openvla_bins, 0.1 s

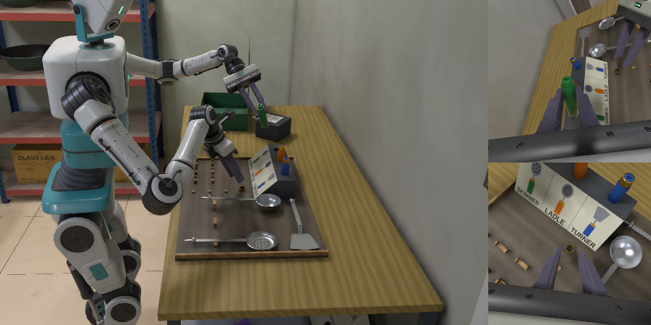R -27 42 1516, 36 69 63, 56 38 -74, 36. L 58 -176 1612, 46 85 -27, -89 45 -10, 24. Base. Camera 794, 2 -89 -45

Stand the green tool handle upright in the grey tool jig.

128 128 128 128 128 128 71 135 129 131 118 118 125 1 128 128 128
